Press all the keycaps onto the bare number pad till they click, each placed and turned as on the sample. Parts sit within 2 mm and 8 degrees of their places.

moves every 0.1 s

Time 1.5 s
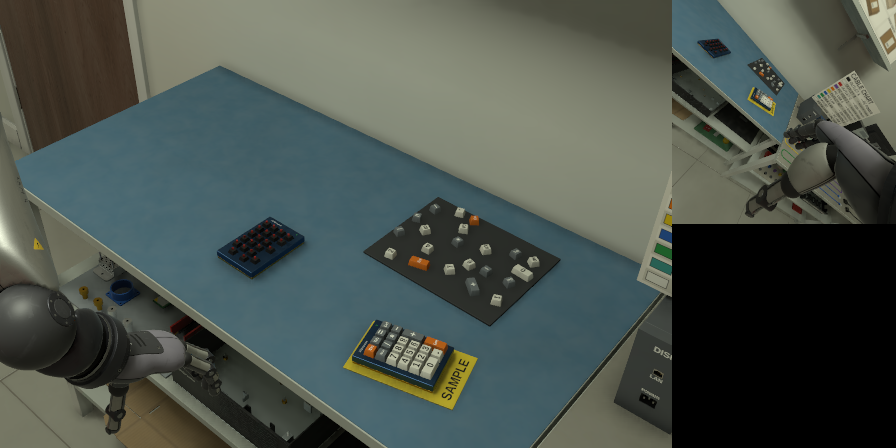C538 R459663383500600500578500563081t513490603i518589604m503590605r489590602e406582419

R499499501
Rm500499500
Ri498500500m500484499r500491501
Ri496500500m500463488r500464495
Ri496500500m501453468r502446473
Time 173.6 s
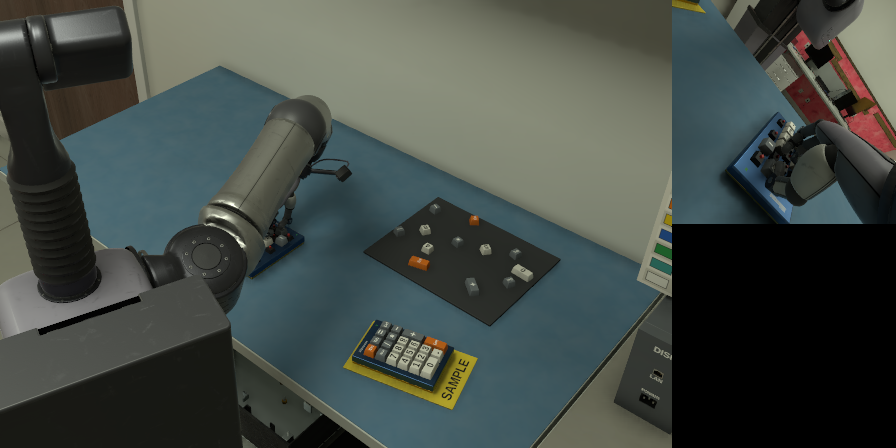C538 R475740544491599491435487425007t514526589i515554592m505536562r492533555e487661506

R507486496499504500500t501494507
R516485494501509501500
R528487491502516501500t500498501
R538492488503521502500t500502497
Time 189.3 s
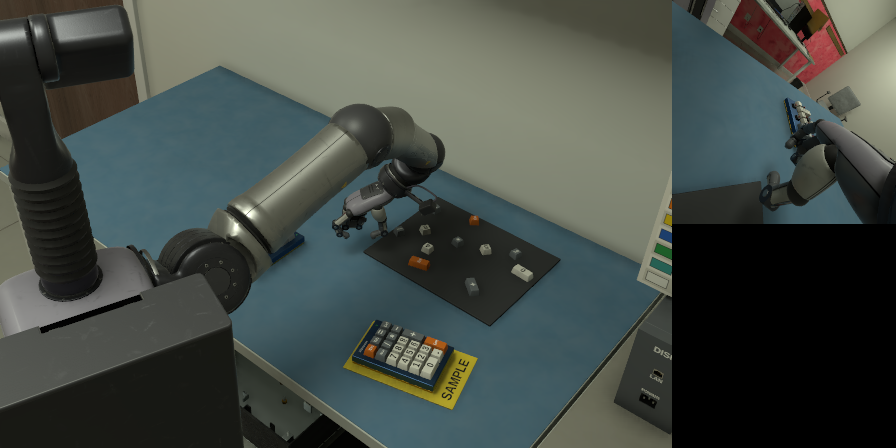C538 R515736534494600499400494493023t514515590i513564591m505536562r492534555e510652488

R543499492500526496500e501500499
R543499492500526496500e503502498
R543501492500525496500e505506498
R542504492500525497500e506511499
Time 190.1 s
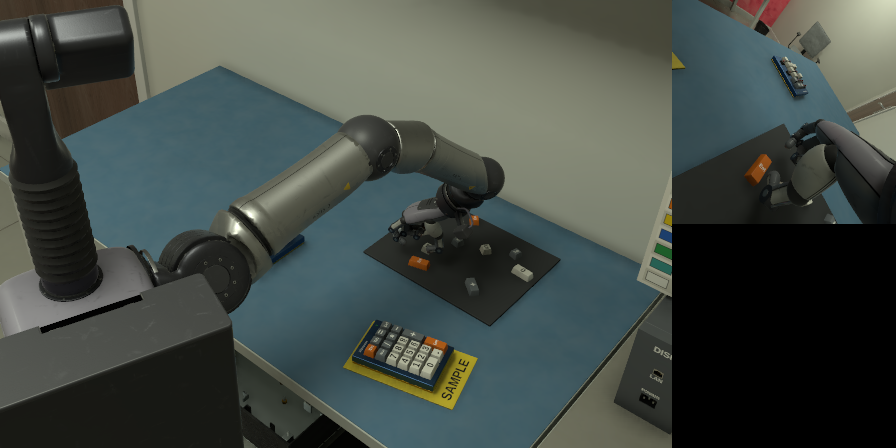C538 R540739531499600500409499542023t514515590i513564591m505536562r492534555e513656486

R506507498500504499500
R502504499
R500502500
hold
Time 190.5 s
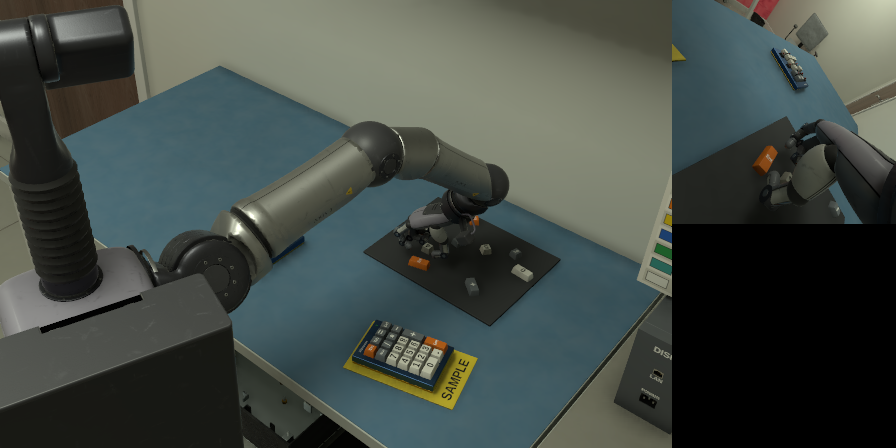C538 R542741531500600500411500545023t514515590i513564591m505536562r492534555e513658486

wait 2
R499499499
hold
R498502498
R497507495
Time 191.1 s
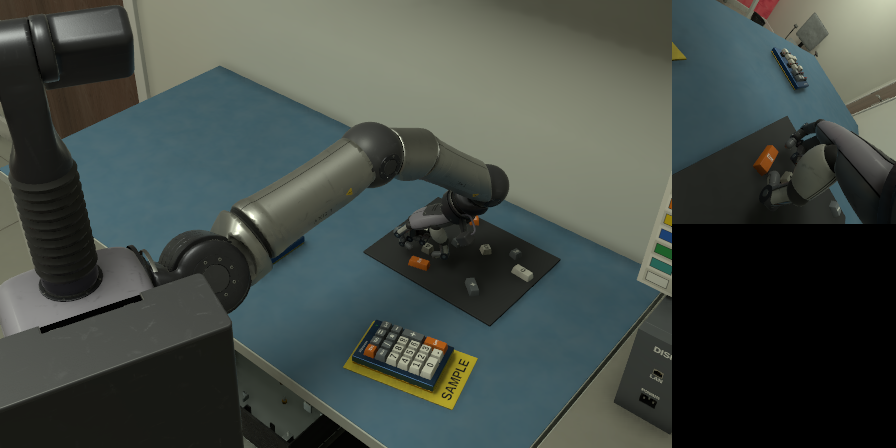C538 R542742530500600500411500545023t514515590i513564591m505536562r492534555e514658486

R496511494
R497512495
R498510498
hold
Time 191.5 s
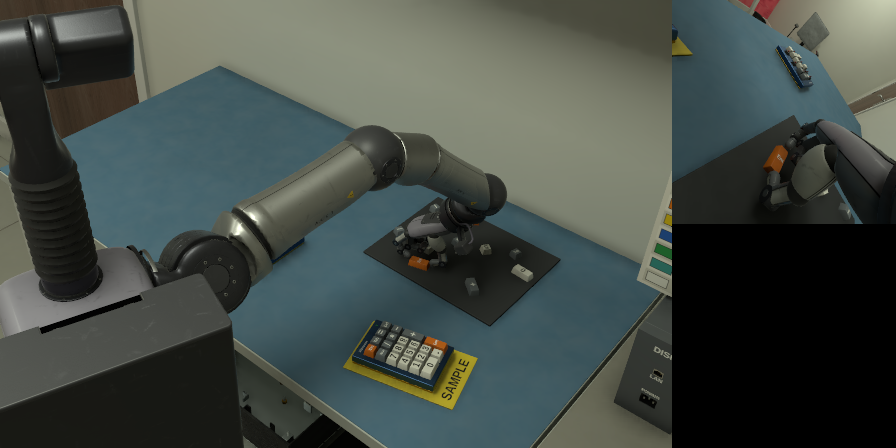C538 R541745529500600500411500545023t514515590i513564591m505536562r492534555e514659486

hold
hold
Rt500503500i500495500
hold
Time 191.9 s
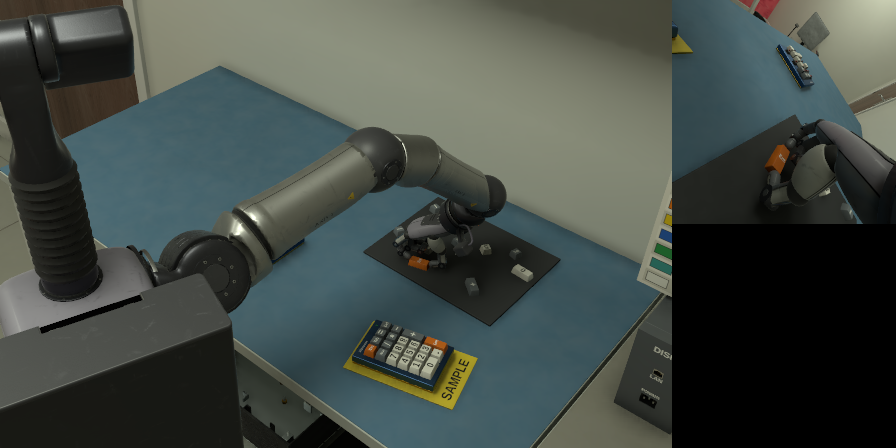C538 R541746529500600500411500545021t513516590i514562591m505536562r492534555e514660485

hold
Rt501500500i500499500
Rt500500499i500498499m500500499r500500499
Rm500500498r500500498
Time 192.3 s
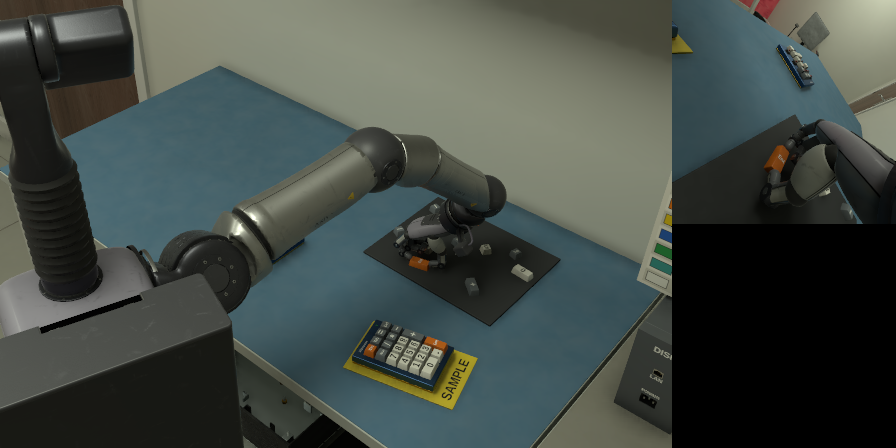C538 R541746529500600500411500545020t514516590i514560591m505536561r492534555e514660485

Rt500502499i501497499m500500497
Rt500502500r500500498e503501496
Rm500500498r500500498
Ri500497500e506501492
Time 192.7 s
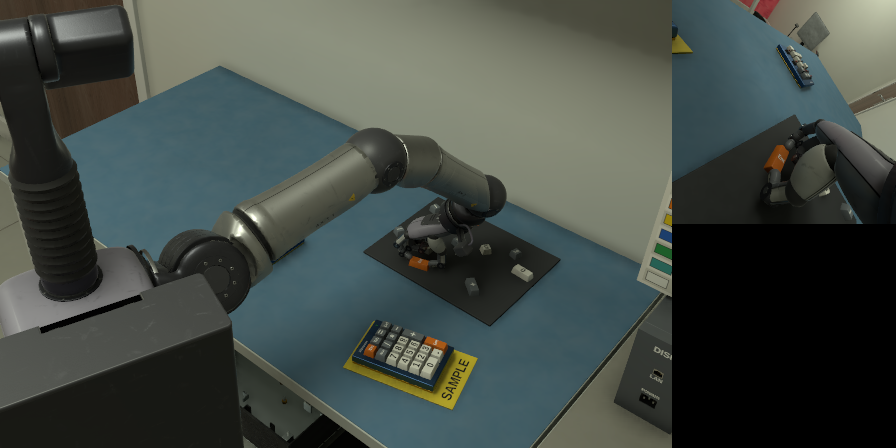C538 R541746529500600500411500545019t514517591i514560591m506536559r492534552e515660485

R499496499r500501498
R498492499500501500500m500500499
R496486499500502499500
R493480500499504498500
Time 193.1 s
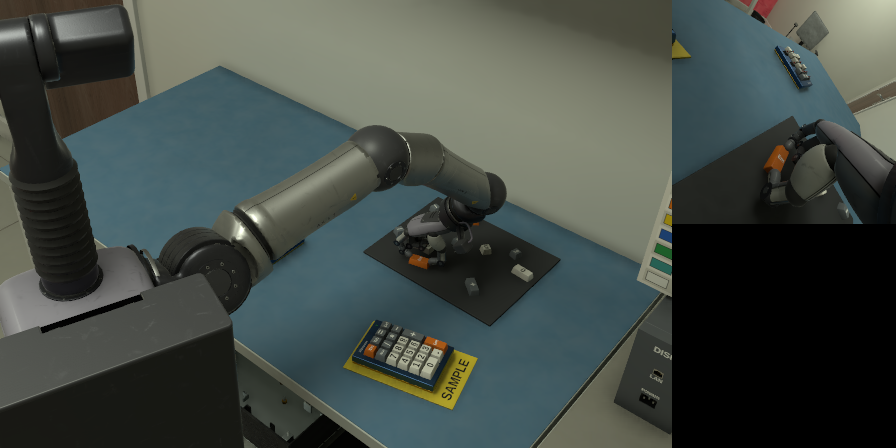C538 R541743529500600500411500546019t514517591i514560592m506536558r492535551e515658484

R487477500498508497500
R481477500497512495500
R474480500496517494500
R469484500494521492500
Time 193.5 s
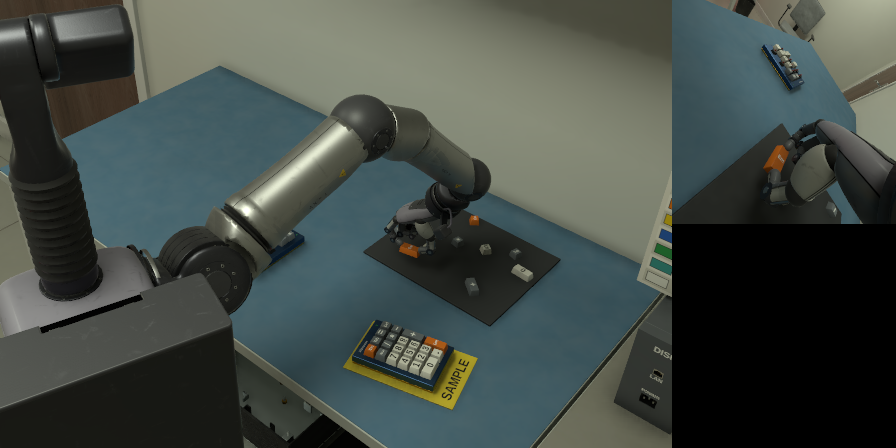C538 R535737529505600496418506557019t514517591i514560592m506536557r492535551e510647484

R466489499494524493500
R464494499494525493500
R464497499494525494500
R464499500494525495500
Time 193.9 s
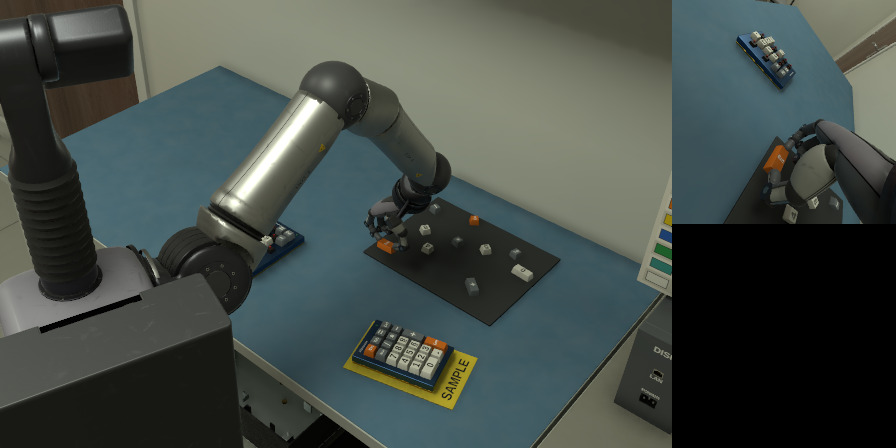C538 R525735529511599488437516576019t514517591i514560592m506536557r492535551e501635485

R465499500494525496500
R465500500495524497500
R465500499496524498500
R465500499497524499500
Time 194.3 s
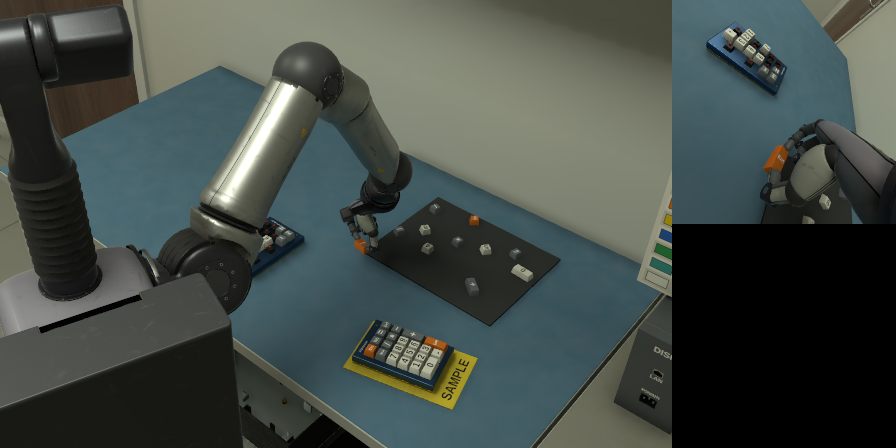C538 R514735528510597480459522589019t514517591i514560592m506536557r492535551e493628485

R465499499498525500500e478486500
R465499499499525500500
R465499499500525500500
R466499498501525500500
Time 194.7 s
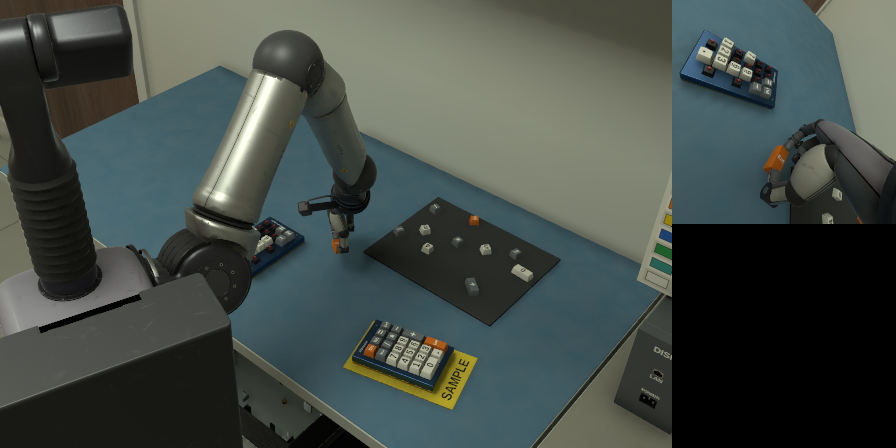C538 R503735528504597477485523596019t514517591i514560592m506536557r492535551e487624484

R466499497501525500500
R466499496501524500500e526498476
R467499497502523500500e520499482
R469499499504521499500e510500491
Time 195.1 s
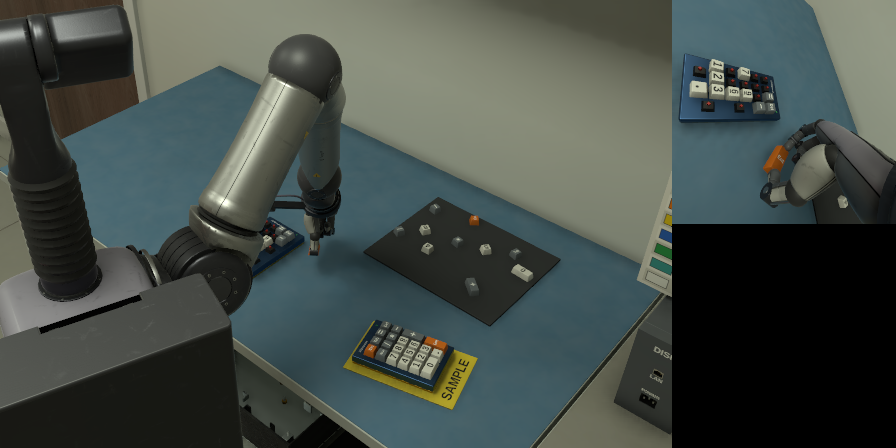C538 R493735527498597477510523597018t514517591i514560592m506536557r492535551e492622478

R470498501506521499500e502500498
R468499501507522499500e503502501
R466498499507524498500e505506503
R466499498508525498500e506509507
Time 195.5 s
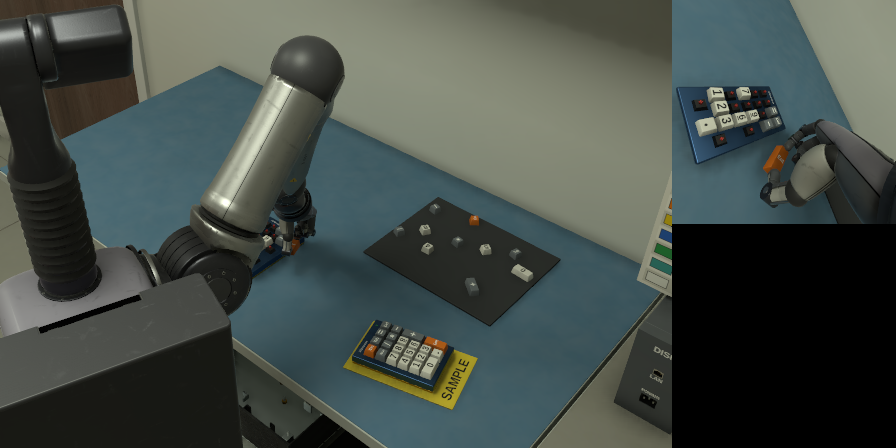C538 R483735527495599485533516593018t514517591i514560592m506536557r492535551e493623478

R465499497508525497500e503511512
R465499497509525496500e497513519
R467501497508523495500e492515524
R471503498508519495500e484513527
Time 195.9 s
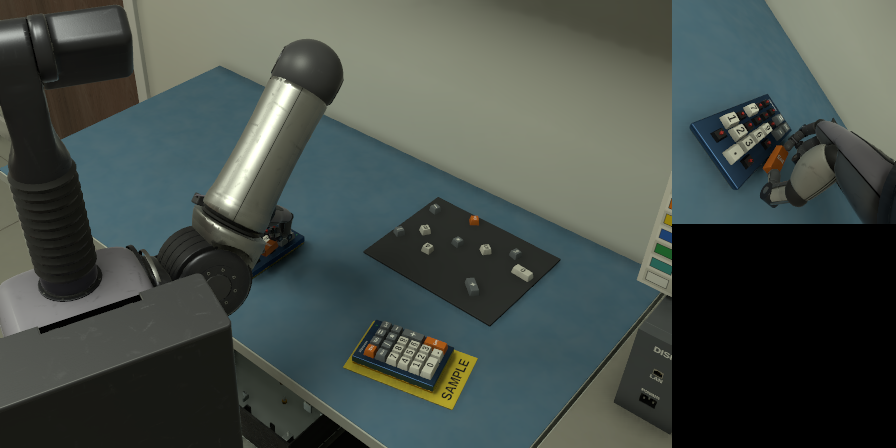C538 R473735527496600495557506582018t514517591i514559592m506536557r492535551e493626483

R478505498506515495500e481511525
R485506499504510497500e483508520
R490505499502506498500e489506513
hold
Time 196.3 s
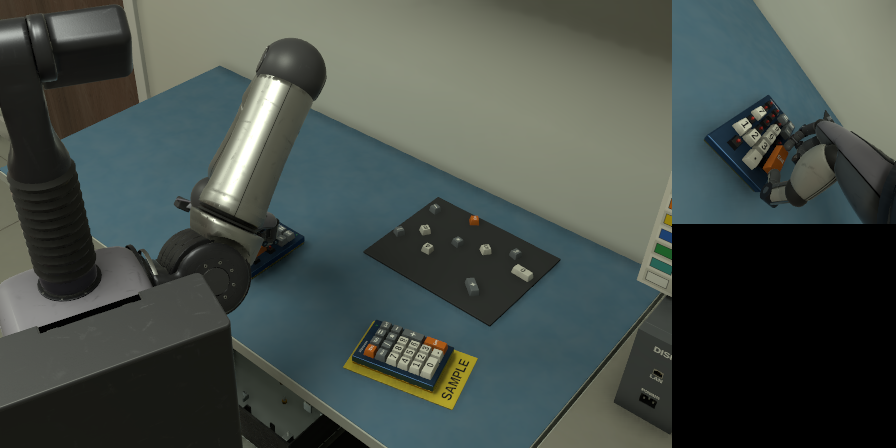C538 R468737527500600500566500575018t514517591i514560592m506536557r492535551e487629489

hold
R499500499
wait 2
R499502499
R499504499500499500500t499500500
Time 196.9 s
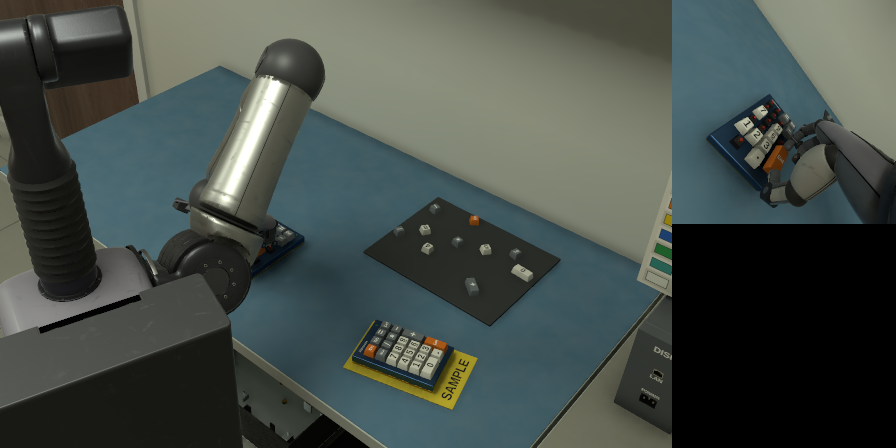C538 R468738526500600500566500575019t514517591i514560592m506536557r492535551e487630490

R499506500r500500501
R500508500i500498499m500500501
R500508500
R500507499i500499499
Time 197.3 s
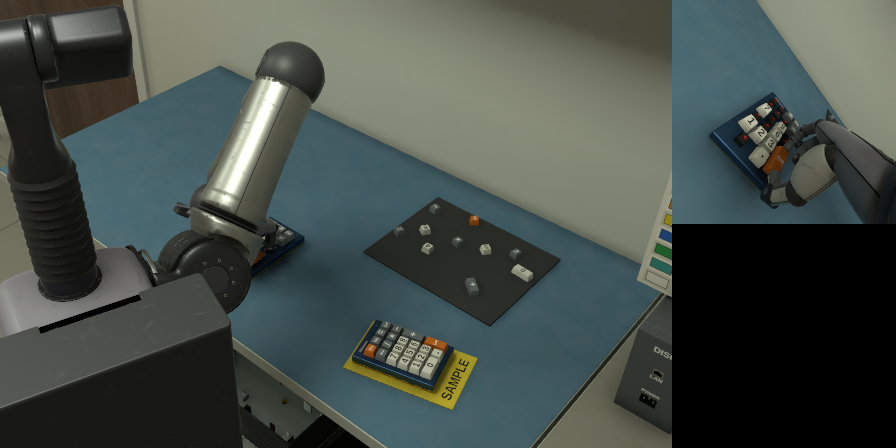C538 R468740527500600500565500576019t513516591i514559592m506536558r492535552e487632492

R499505499i500499500
Rt500499500i500501500m500500499
Rt500498500i500502500
Rt500497500i500503500
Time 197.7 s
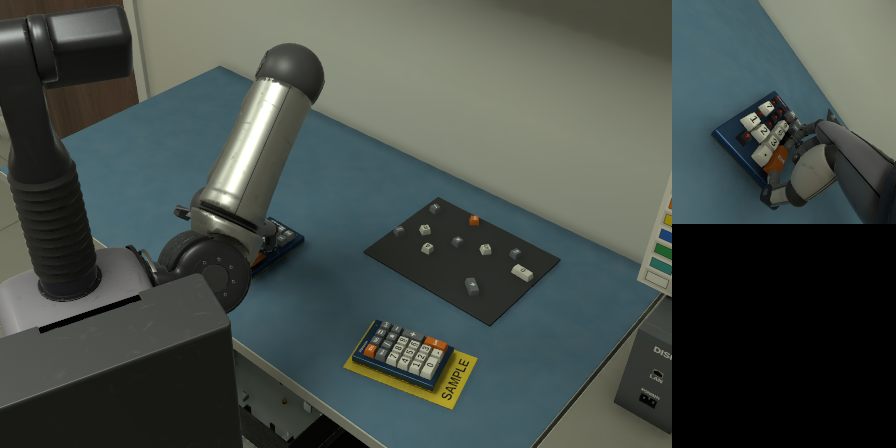C538 R468741526500600500565500576021t513515591i514561591m506536558r492535552e487633493

hold
R500498499t500499500i500503500m500500501r500500501
R501495498t500501500m500500503r500499502
R502491497m500500504r500499503
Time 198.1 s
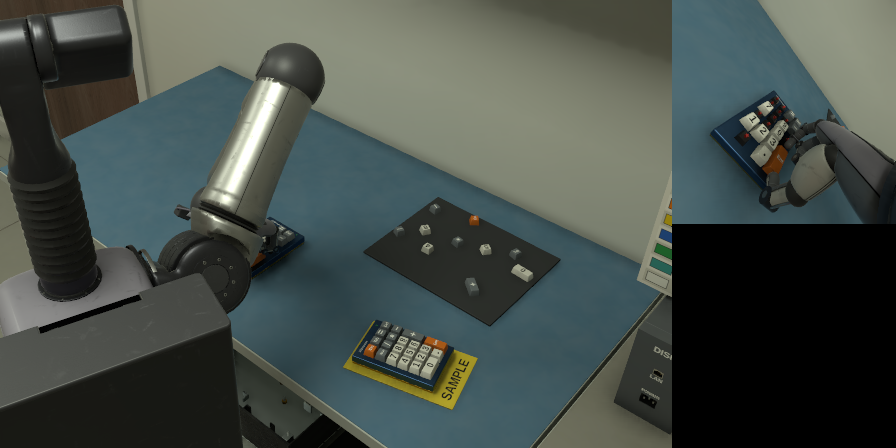C538 R468741526500600500565500576024t513514591i514564592m506536559r492534553e487632493

R502491497
Rm500500502
Rr500500501
hold
hold
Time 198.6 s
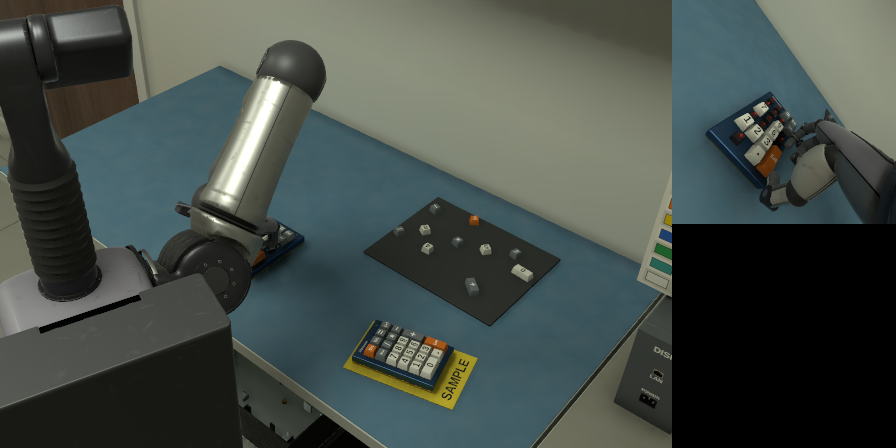C538 R469739526500600500565500576023t513515591i514564592m506536562r492534555e487631491

R502499506506500494500t501508500i500495500
R504499511511500490500t501510500
R504499512511500490500i500495500
Rt500501499i500495500
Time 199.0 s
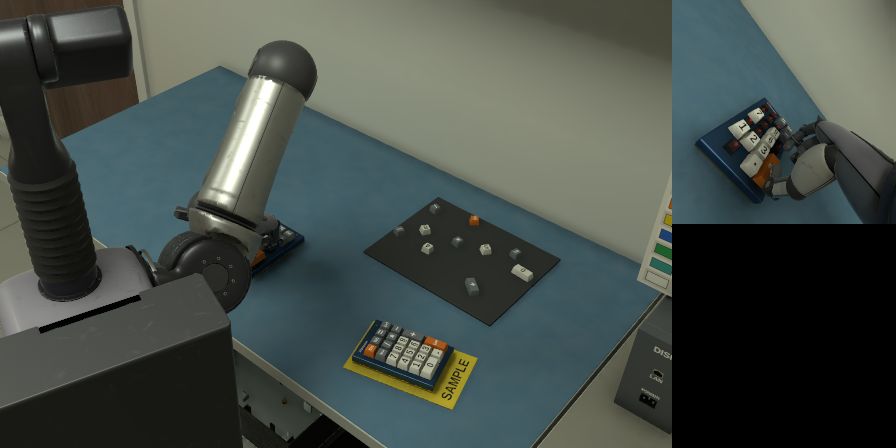C538 R470739529508599509565488575012t514523591i514559592m506536562r492534555e484632493

Ri501495500
Rt500499500
R499503499t500501500
R499506499t500499500i500499500
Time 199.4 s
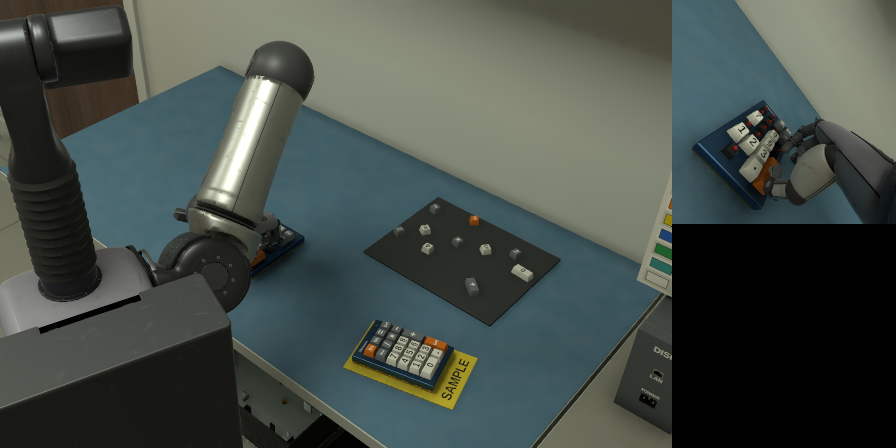C538 R470739529509599510565486575010t514523591i515555592m506536562r492534555e483633494

R499511499t500501499i500497499m500500499r500500499
R499513498i500499500m500500501r499500500
R499513498t501501500i500498499m500500499r500500499
Rt501500502m500500498r500500498
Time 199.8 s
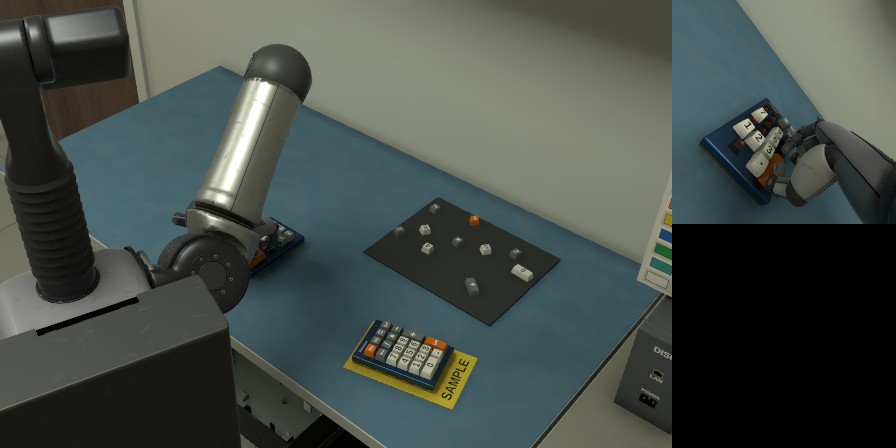C538 R469741529509599511565486575006t514526586i515553591m506536561r492534555e483635496

Rt501499504i500501500m500501501r500500501
Rt501498505
R502509501
Rt502496506
R502507502
R503499502
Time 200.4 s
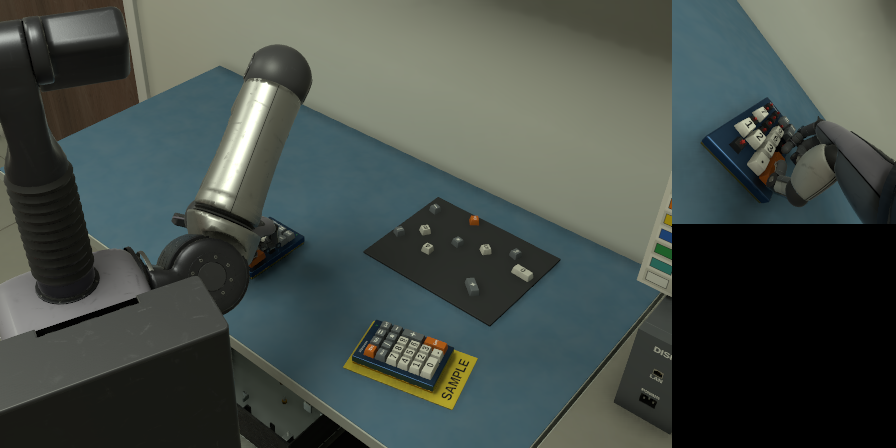C538 R469741528508599511565486575005t514528587i515554591m506537563r491534556e483635496

R504490503t502495507e505492492
R512485508500499499500t502494507
R522484513499497498500t501494505
R537487520498494498500t500499501
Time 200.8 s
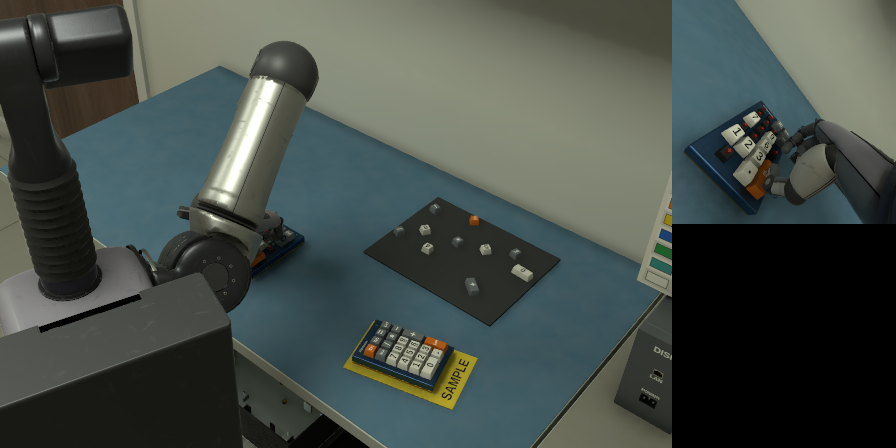C538 R472738531509599510564487576011t516522594i515554591m506537563r491534556e485632493

R549491526497493497500t499502497
R558496530496491497500e509492487
R562498532495491497500t499503497e502495493
R562498530495490496500
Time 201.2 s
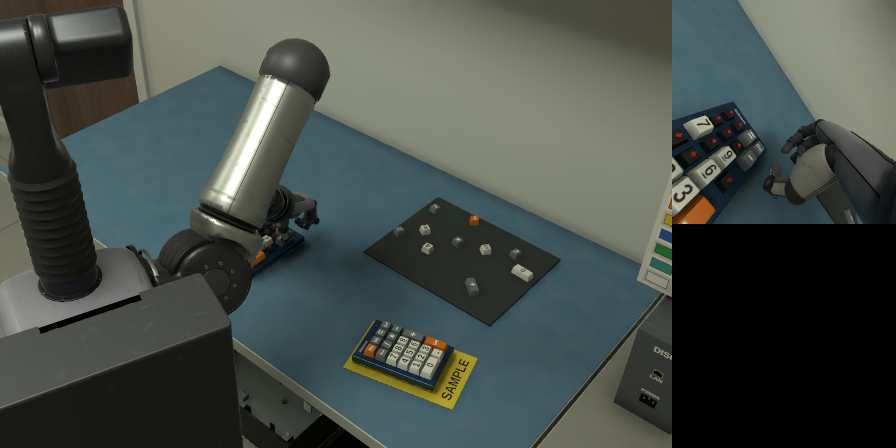C538 R489736540511599507557488581009t515524591i515554591m506537563r491534556e488629488

R561498528495490496500
R559498526496490496500
R559499524496491496500
R558499522496491496500
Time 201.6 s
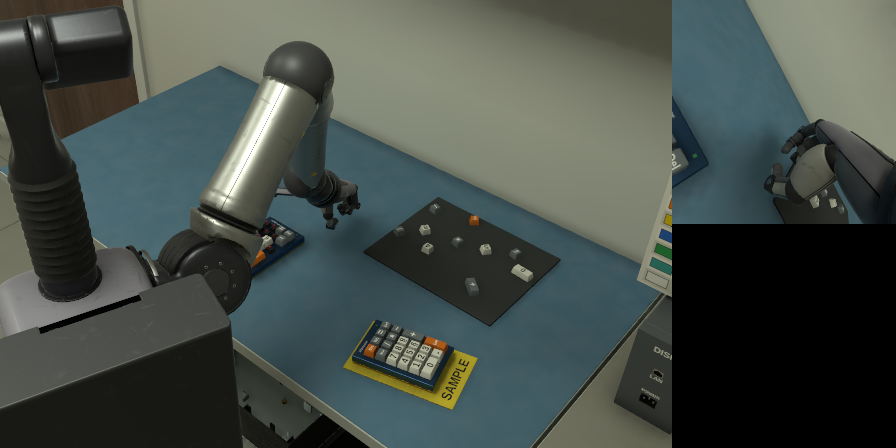C538 R507736549514599503547491588008t514525590i515554591m506537563r491534556e490630488

R557499520496491496500
R555498518496490496500
R554498517496490496500
R553499514496490495500
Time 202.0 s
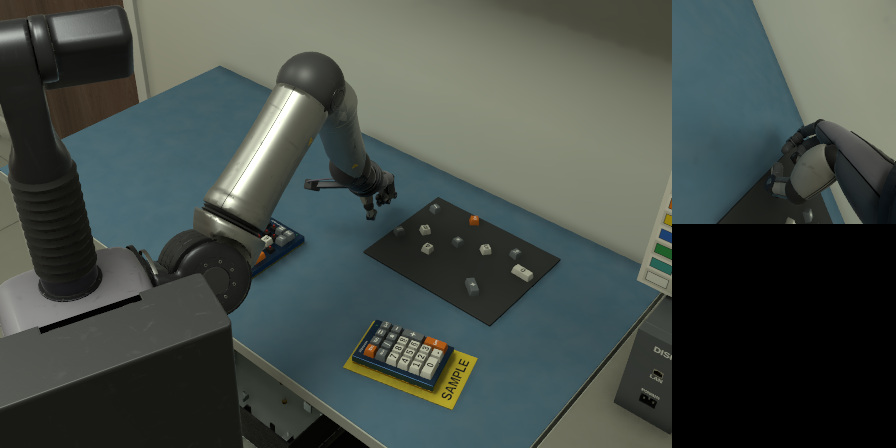C538 R525736555518598500538493592008t514525590i515554591m506537563r491534556e494635490

R552499513497491495500
R551499511497491495500
R550499509497491495500
R550499507497490495500
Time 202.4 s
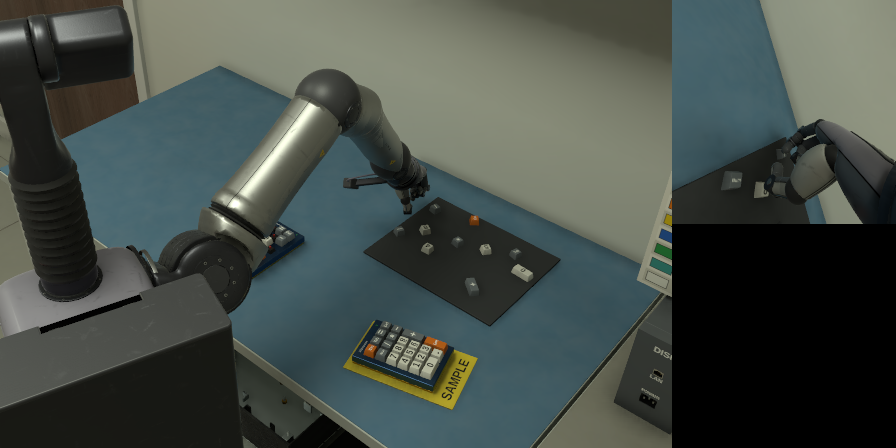C538 R541736559523597498528495596008t514525590i515554591m506537563r491534556e500642491

R548499505497490495500
R547499503497490495500
R546499501497490495500e519530498
R545501499497490495500e518533497
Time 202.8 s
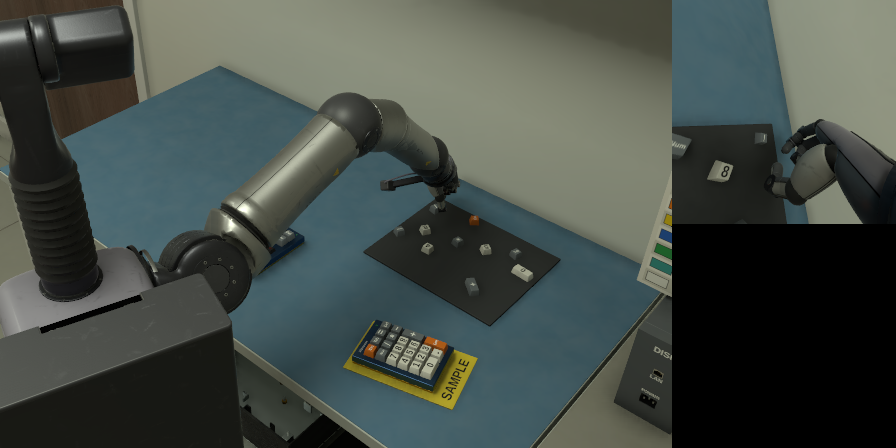C538 R556736561528596498517497599008t514525590i515554591m506537563r491534556e507650490

R542504498497491495500
R536507497498492495500
R530510496499494496500
R521510496499495497500
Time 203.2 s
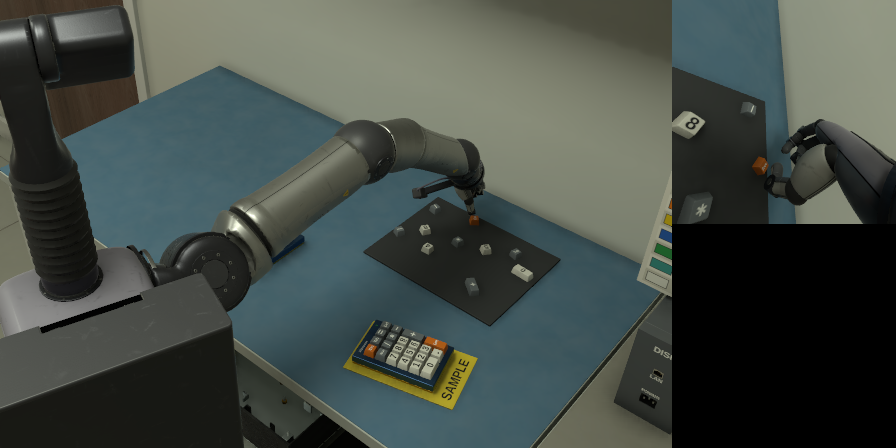C538 R569738561532595498508500600008t514525590i515554591m506537563r491534556e511661489

R513509496
R507506497
R502504498
hold
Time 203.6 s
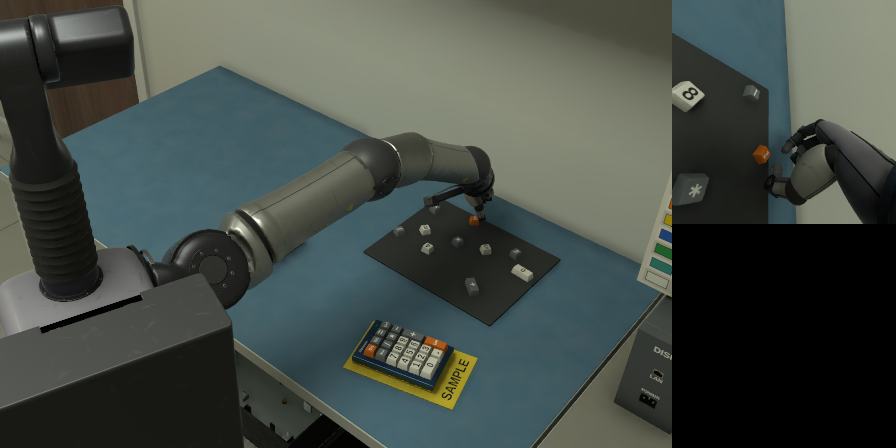C538 R573741560534594498505500600008t514525590i515554591m506537563r491534556e513666488

hold
hold
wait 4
R498498499
hold
